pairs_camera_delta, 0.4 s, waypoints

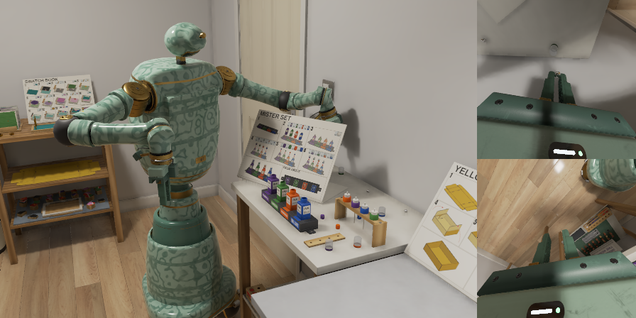R -224 123 1354, 4 94 33, 19 -33 93, 24. L 413 -69 1839, 37 87 34, -14 -31 94, 10. Base. Camera 691, -3 -94 -33

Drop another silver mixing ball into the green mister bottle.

R: position x=+1 y=+0 z=+0 rotation rx=-0.3 ry=-0.3 rz=-0.2 | L: position x=-42 y=-87 z=-20 rotation rx=+0.7 ry=+5.6 rz=+2.5 grip=-10 | base forward=+0 left=+0 turn_left=-0.1
